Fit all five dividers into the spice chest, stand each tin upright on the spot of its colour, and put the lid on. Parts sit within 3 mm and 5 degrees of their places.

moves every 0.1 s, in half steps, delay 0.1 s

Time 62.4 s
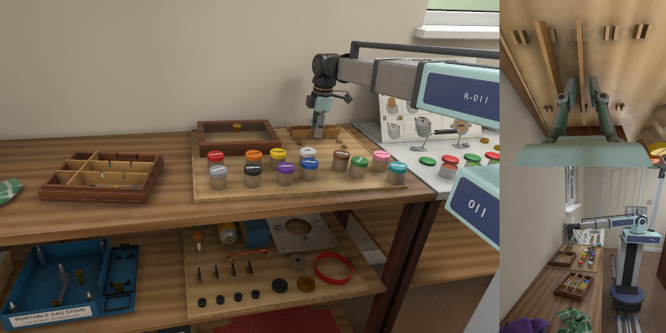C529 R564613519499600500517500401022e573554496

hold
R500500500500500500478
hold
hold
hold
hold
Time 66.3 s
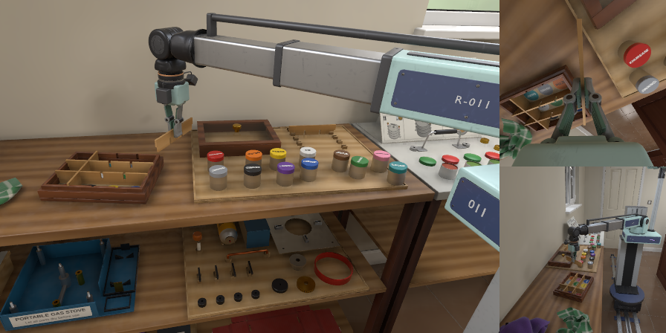C529 R449592459500600501594500466004e468535445

R367500430500466500500
R367500430500466500500
R371502432500468500500
R379508436500468500500
R400520447500474500500
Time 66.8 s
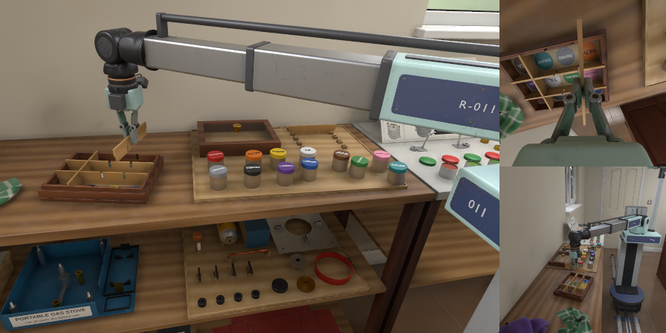C529 R423592446500600501599500488004e444536434

R425532461500480500500
R456536477
R477534488498494501500
R492530496
R497524500
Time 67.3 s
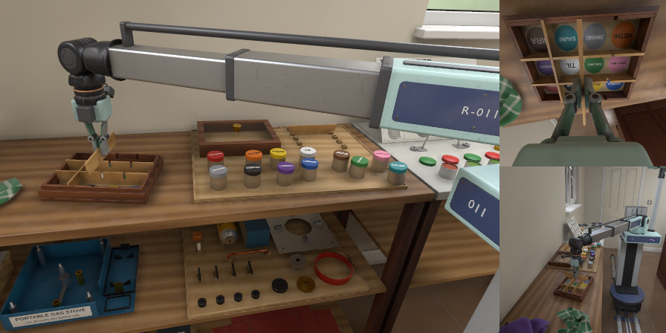C529 R411598440500600501600500499004e434540430

R500518500
hold
hold
hold
hold
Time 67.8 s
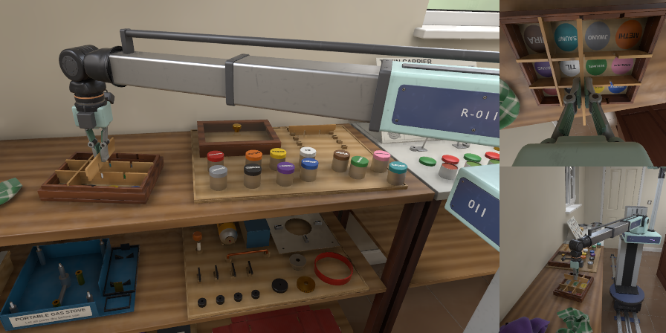C529 R411601440500600500600500500004e434543430

R502502506502500499500
R504504512503500500500
R504508512
R502514509
R501524504
R500532500
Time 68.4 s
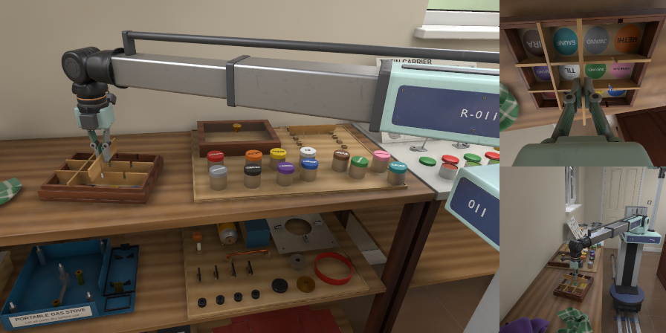C529 R412603441500600502600500500004e435545431

R500532500
R500528500
R500522500
R500518500
hold
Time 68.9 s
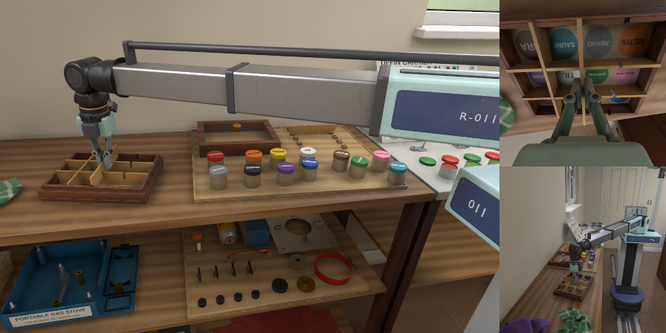C529 R412608441500600502600500500004e435550431

hold
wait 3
R500500497
hold
hold
R500504500
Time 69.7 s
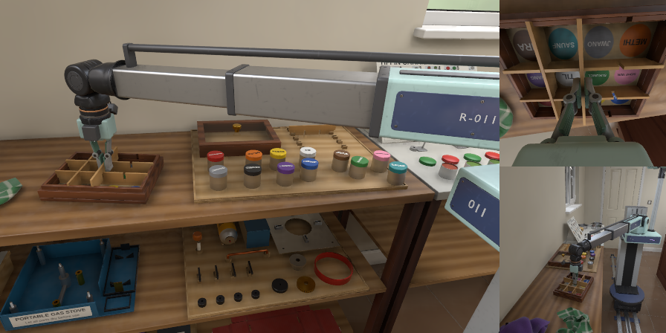C529 R412609441500600502600500500004e435550431

R500508500
R500512500
R501514502497500500500
R500518503
R500520500
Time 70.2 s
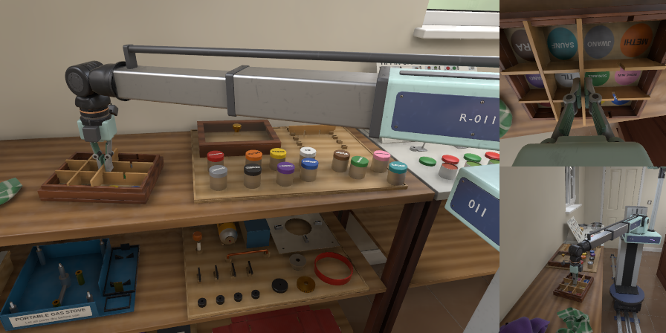C529 R412610441500600501600500500004e435552431

R500516500
R500508500
hold
hold
R500502500502500499516
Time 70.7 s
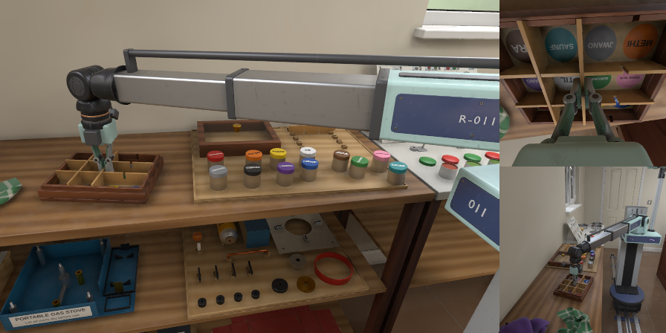C529 R412612441500600500600500500004e435553432

hold
hold
R500502500
hold
hold
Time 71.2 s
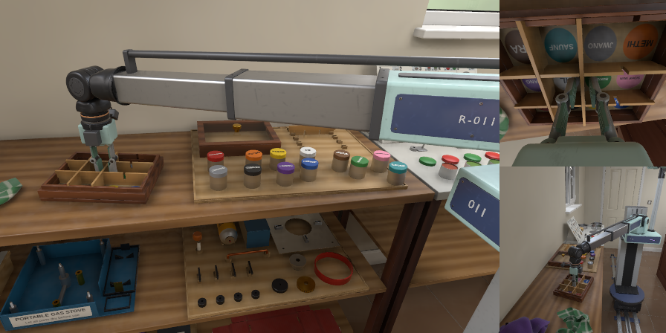C529 R412613441500600501600500500022e435554431

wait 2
R500476500
R500450500500502500500
R501422502498508501500
R508408504500514500500
R532412518500520500500
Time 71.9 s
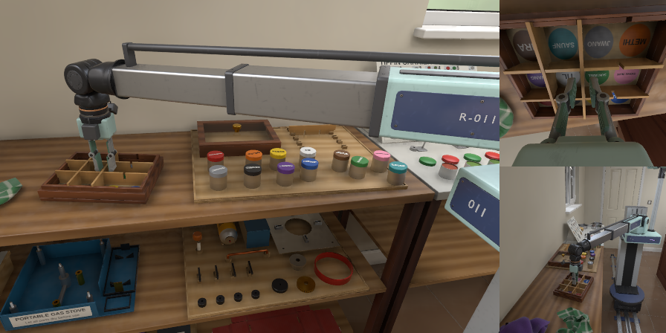C529 R412605441500600501600500498022e435545432

R562424535500524500500
R594450553500528500500
R615472566500530500500
R627488572500532500500
R633498575500534500500
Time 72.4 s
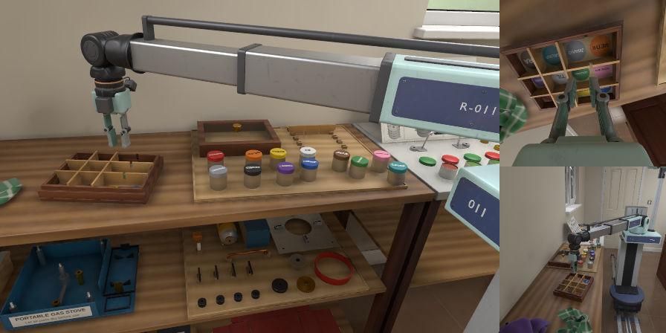C529 R426593449500600501598500481022e451536440

R636500576500534500500
R636502576500534500500
R636502576500534500500
R634502577500532500500
R634502577500532500500
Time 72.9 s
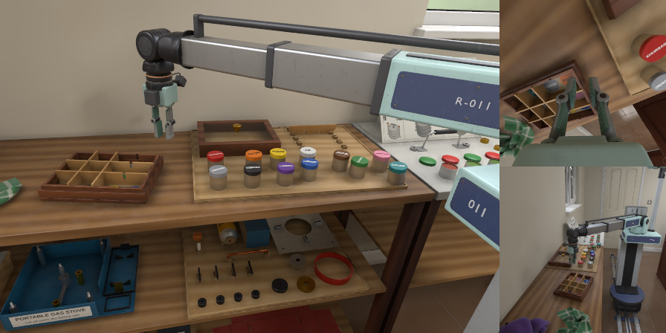C529 R452593464500600500591501459022e476536452

R634502577499532498500
R636502576500534497500
R637502577500534497500
R636502576502534499500
R636502576500534500500
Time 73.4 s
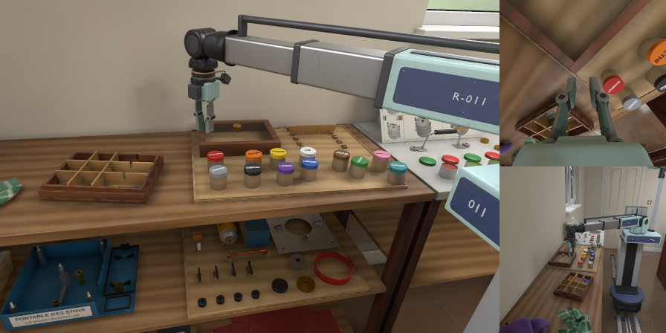C529 R478594479500600500580500440022e499537464

R634500577500532500500
R634500577500532500500
R634500577500532500500
R636502576502534499500
R636502576502534499500
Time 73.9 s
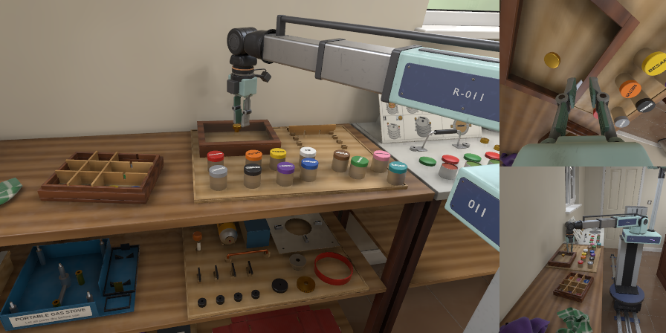C529 R501594492500600500567500426022e518537474

R637502577502534499500
R637502577500534500500
R637502577500532500500
R634502577500532500500
R634500577500532497500
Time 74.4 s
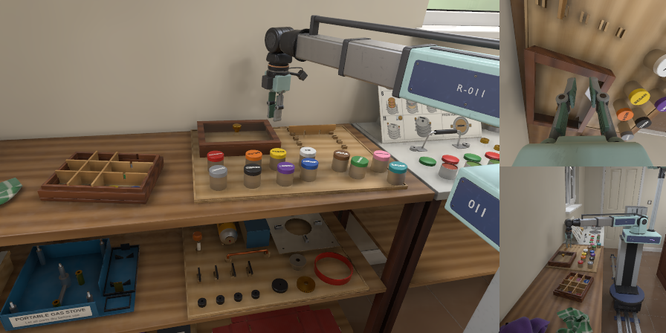C529 R530594509499600500546500411022e546537489

R634500577500534497500
R634500577500534497500
R632502574500532500500
R622504568500530500500
R601510555500522500500
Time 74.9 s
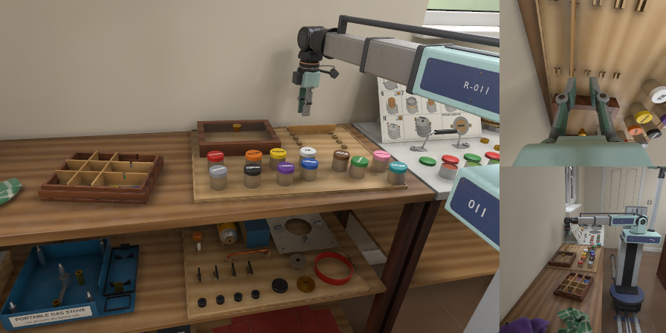C529 R556594524500600500526500403022e568537502

R574514541502516499500
R543520524
R523522512
R507518505
R501512502500500500500
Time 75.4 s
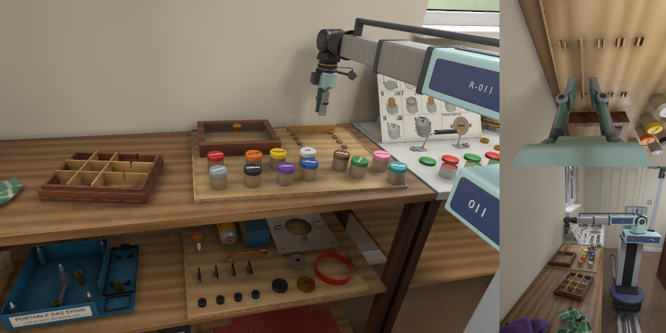C529 R568598530500600500517500401022e576540506

hold
R500502500
hold
hold
R490514498
R481526495
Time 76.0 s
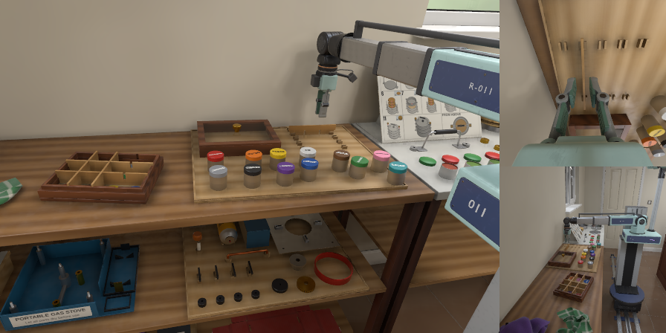C529 R568599530500600500517500402022e576541507

R471540493
R468548492
R475550495
R482552497
R492550499
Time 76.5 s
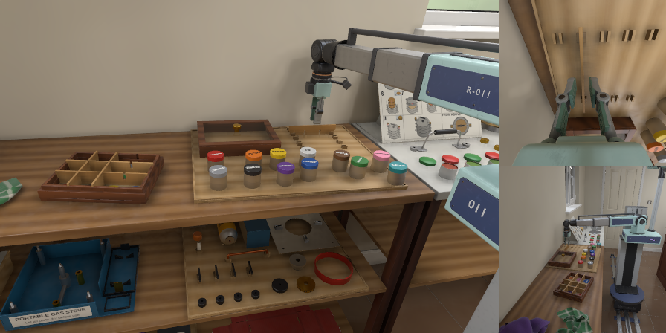C529 R563607529500600500517500402022e571549506

R496544498
R499530498
hold
R500506500
hold
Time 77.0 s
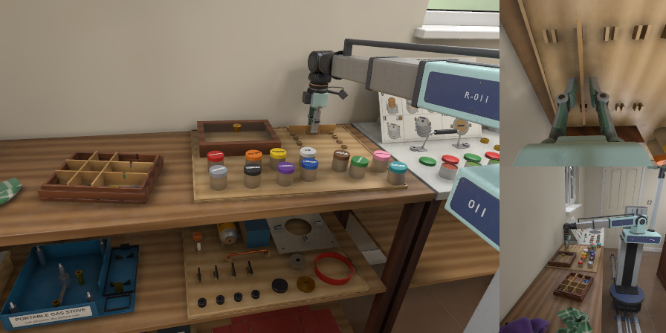C529 R562613529500600500517500401022e571554506

hold
R500500500500500500478
hold
hold
hold
hold
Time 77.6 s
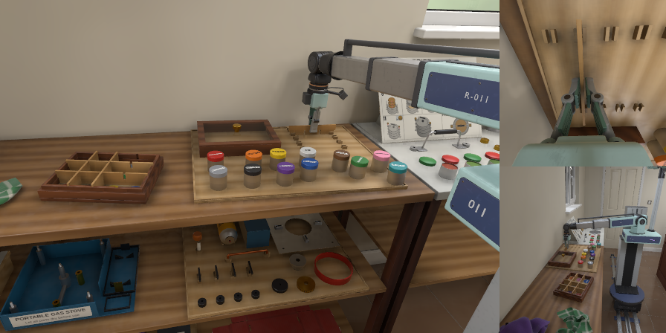C529 R562613529500600500517500401004e571554506

hold
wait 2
R500476500
R500452500
R500424500
R497410497500498500500
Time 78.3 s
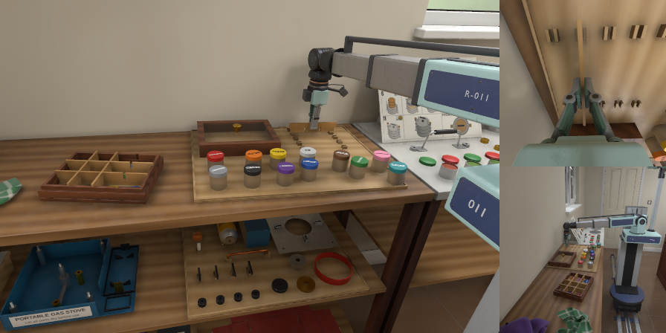C529 R562608529500600500517500402004e571549506

R479408486500490500500
R456416471500480500500
R425438452500472500500
R400460437500468500500
R386480425500466500500
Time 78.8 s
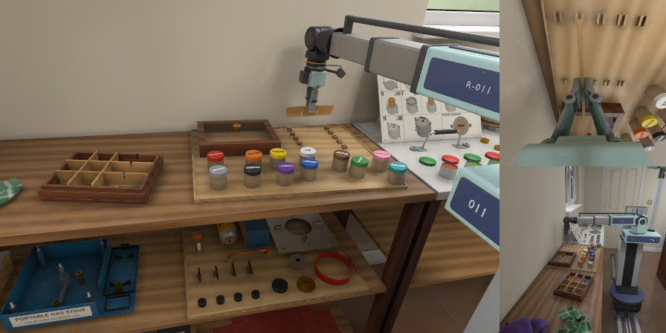C529 R553593523500600501529500404004e563536500

R376492420500464500500
R375498418500464500500
R372500418500464500500
R372500418500464500500
R371500417498462501500
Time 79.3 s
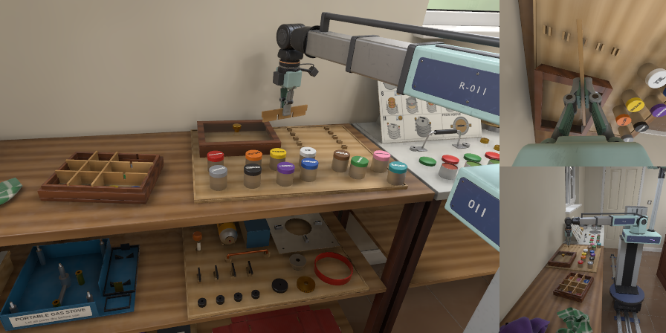C529 R529592508501600501551500414004e542535486

R371500417498462501500
R374500417498462501500
R374500417500464500500
R374502417500464500500
R371502417500464500500
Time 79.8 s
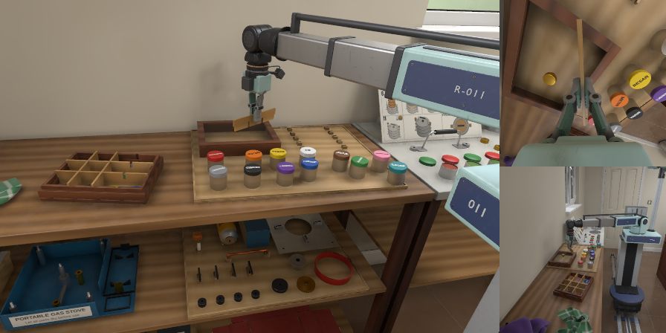C529 R507592493501600501569500428004e525535475

R371502417500462500500
R372500418500462500500
R372500418500462500500
R372500418501464502500
R371500417501464502500
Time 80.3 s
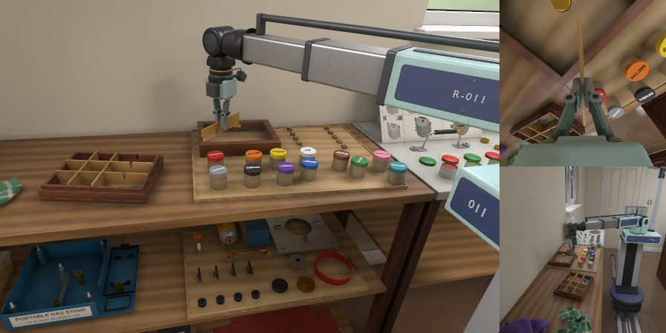C529 R479592476501600501586500449004e498535459

R371500417500464500500
R374500417500464500500
R374500417500464500500
R374500417500462500500
R371500417500462500500
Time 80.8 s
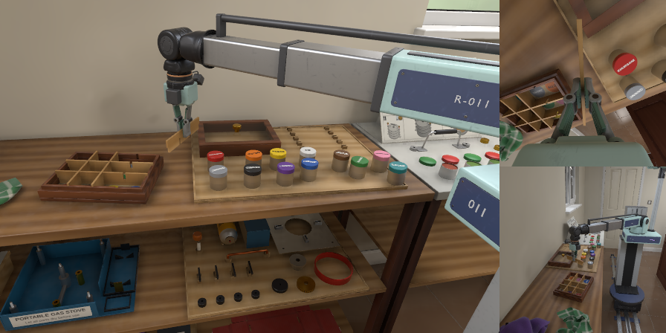C529 R457592461501600502595500469004e480535448

R372500418500462500500
R376502420500464500500
R386506425500468500500
R403518437498472501500
R427530451498480501500
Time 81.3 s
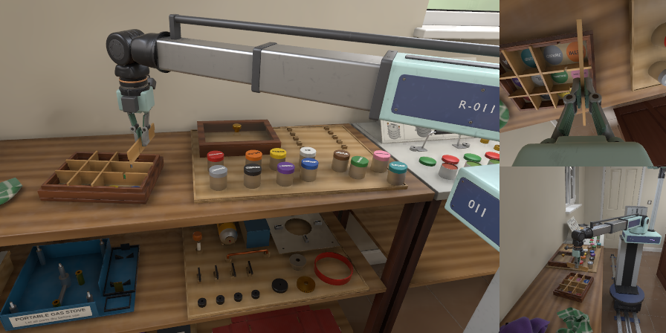C529 R432593445501600503600499495004e454536433

R456536471498486501500
R477536485
R492530496
R497526500500500500500
R500518500
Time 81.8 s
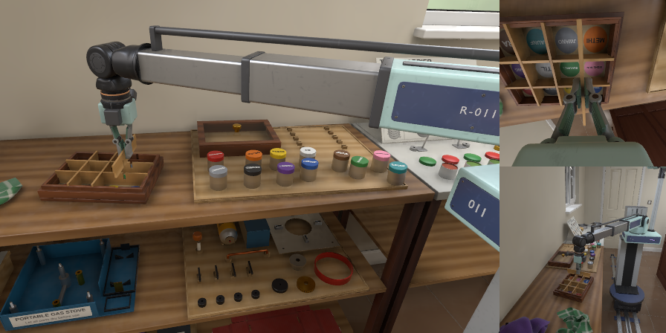C529 R426600441500600502600500501004e449542430

hold
hold
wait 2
R498508501502500499500
R498518501504500499500
R498528501
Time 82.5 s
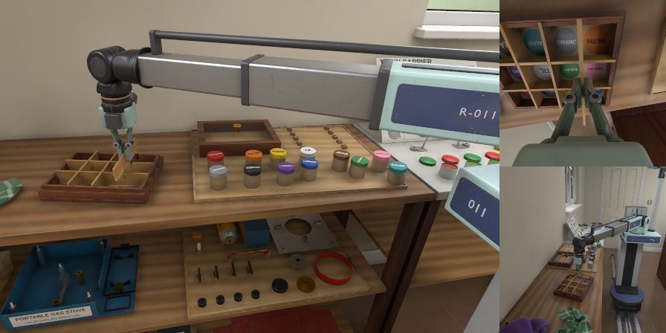C529 R426601441500600502600500500004e449544430

R500534500
R500534500
R500530500
R500524500
R500516500
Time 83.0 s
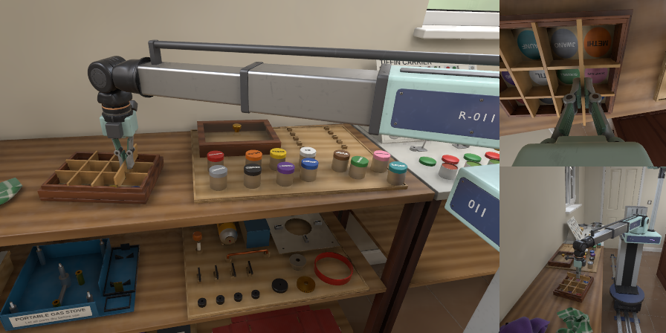C529 R426607441501600504600499500004e448549429

R500510500
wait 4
R500500497
hold
hold
R500504497
R500508497
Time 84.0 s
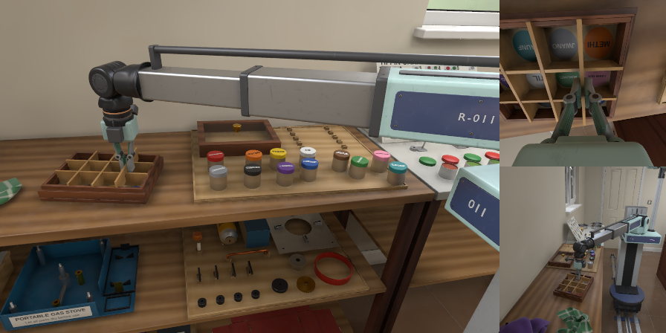C529 R426609441501600504600499500004e449550429

R500512500497500500500
R500516503494500499500
R500518503
R500518503
hold
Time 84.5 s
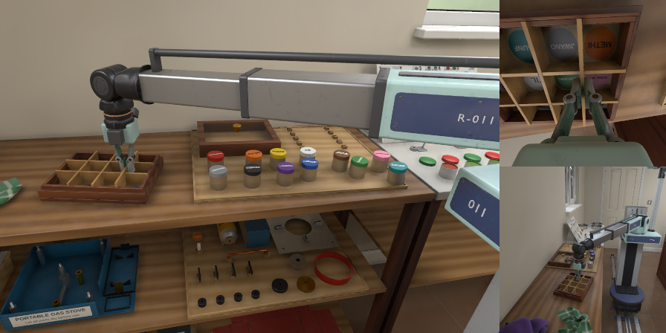C529 R426612441501600501600499500004e448553431

hold
R500504500
hold
hold
R500502500498500501516
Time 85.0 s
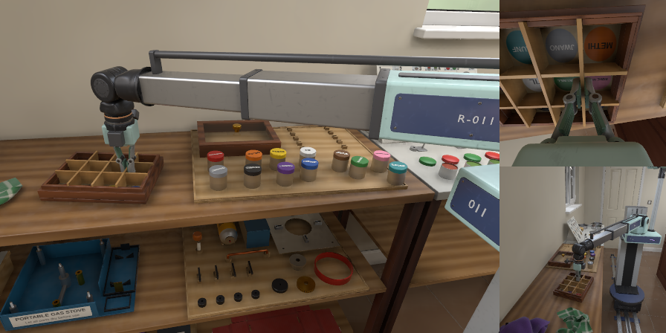C529 R426612441501600502600499500004e448553430

hold
hold
hold
hold
hold
R500478500499500498540
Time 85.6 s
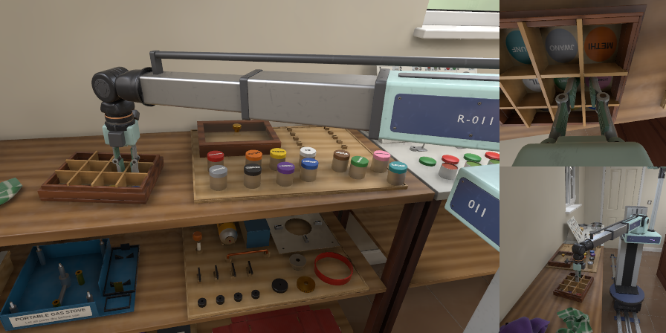C529 R426613441500600501600500500022e449553431

R500452500
R501426502500510500500
R507410502500520500500
R533414509500532500500
R563426518500540500500
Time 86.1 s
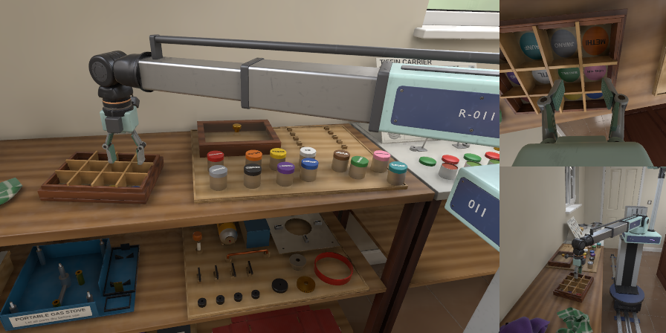C529 R427600442501600501600500492062e449542431

R598452529500544500500
R620476534500548500500
R634494538500550500500
R641504541500552500500
R642508539500552500500
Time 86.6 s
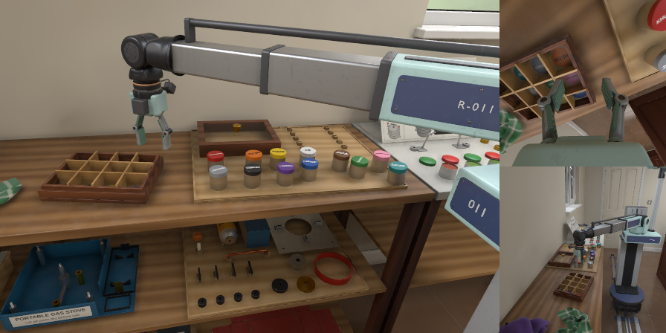C529 R449594448500600501592500461062e471537436

R642512539500550500500
R637514539500548500500
R627516536500546500500
R608516531500538500500
R584516525500526500500
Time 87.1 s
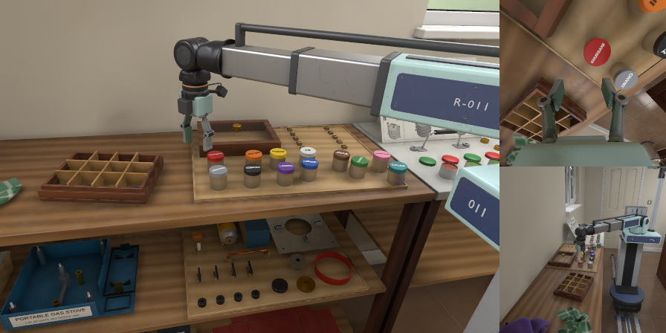C529 R472597455500600500577500436062e491539441

R554512516500514500500
hold
hold
hold
hold
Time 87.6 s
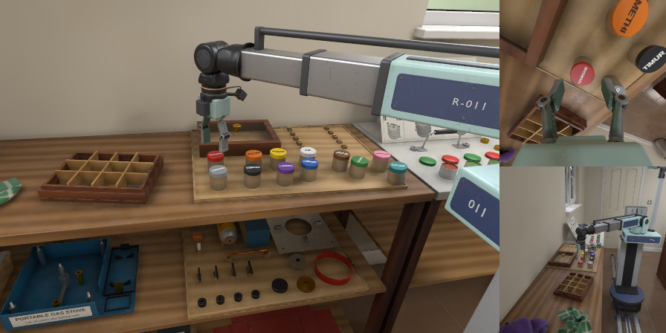C529 R481598458500600500571500430062e502541443

R503518503
R504534505500502500500
R505548506
R504548505
R501534502
R500520500
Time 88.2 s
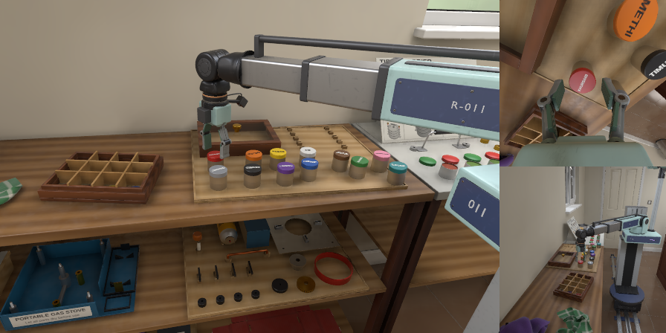C529 R482605458500600500571500429062e502547444

R500508500
hold
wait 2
R500500500500500500460
R500500500500500500460
R500500500500500500460
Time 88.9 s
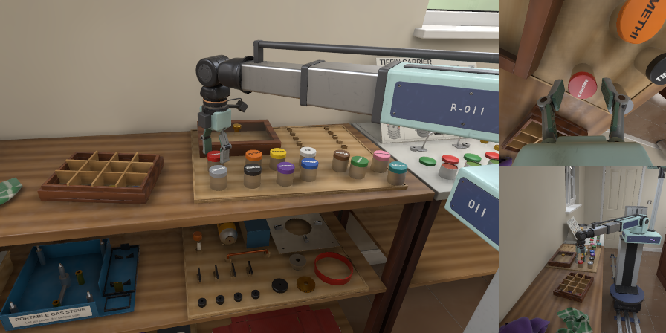C529 R482607458500600500571500429062e502548444

R500500500500500500460
R500500500500500500460
R500500500500500500490
R500500500500500500490
R500500500500500500490
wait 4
R500476500
R500450500
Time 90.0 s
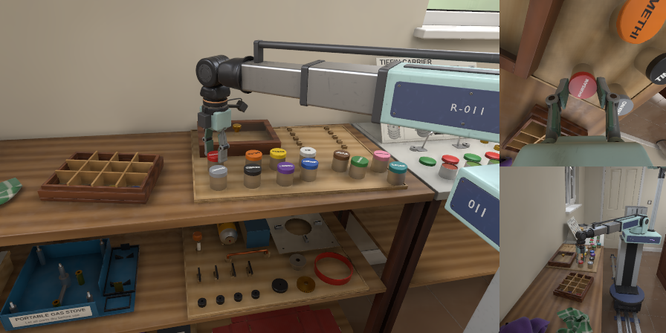C529 R482607458500600500571500429045e502548444

R497420500
R489404496
R464404488
R433416477
R400442465
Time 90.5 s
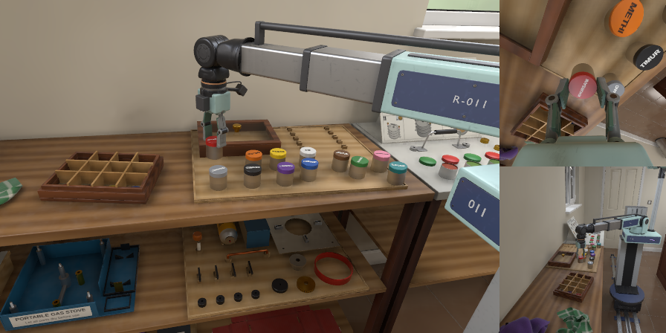C529 R479592458500600500571500429045e498534443

R372466457
R360484451
R353494449
R350498449
R350500449
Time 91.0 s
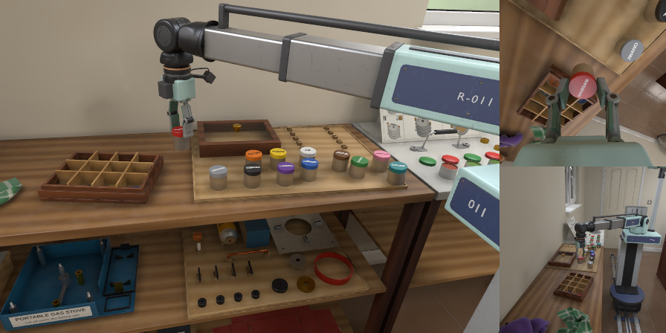C529 R458586450500600500571500429045e479530438

R350502449
R349502447
R349500447
R350500449
R350502449
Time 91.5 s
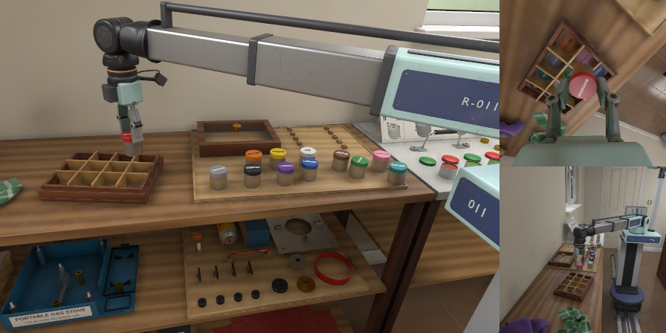C529 R426586439500600500570500429045e446530428

R353506449
R359518452
R368530455
R393540463
R421540472
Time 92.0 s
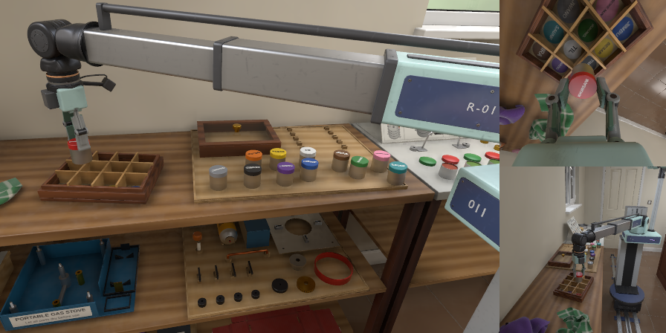C529 R398589430500600500571500429045e420533421

R453530484
hold
hold
hold
R499500498
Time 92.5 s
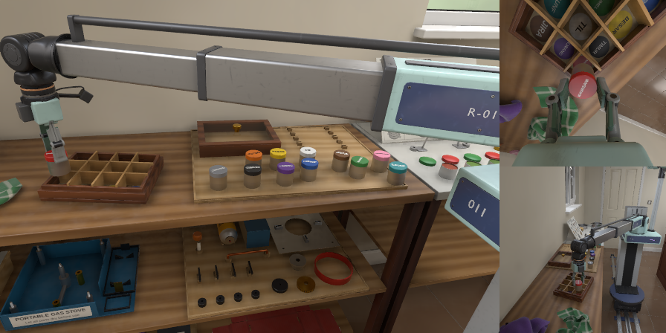C529 R390594427500600500571500429045e414537419

hold
R500502500
R498518501
R500536503
R500554503
R500560503
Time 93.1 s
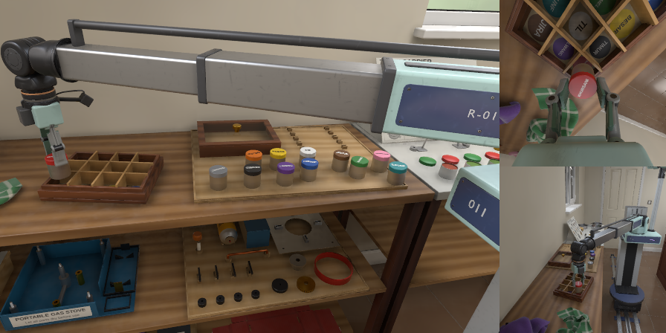C529 R390597427500600500571500429045e414538419

R501554502
R500542500
R500526500
hold
hold
